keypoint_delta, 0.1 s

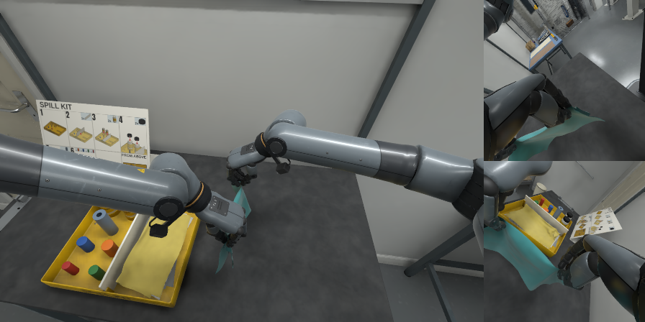R -3 516 418, -1 100 1, -99 -1 14, 0, tips 18 40 121, 24 55 123, 6 43 122, -13 48 121. L -33 517 244, 0 100 0, -99 0 14, 0, tips 16 -38 123, 24 -51 125, 6 -52 124, -13 -48 121. Base. Head -5 46. Camera 702, 0 72 70, 100 0 0

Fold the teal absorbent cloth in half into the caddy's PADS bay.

R472509487500500500500500500t501511496i500495498m500499499r500500500 L472510488500500500500500500t503482493i499516493m500504498r500499500 B500500500 E499500
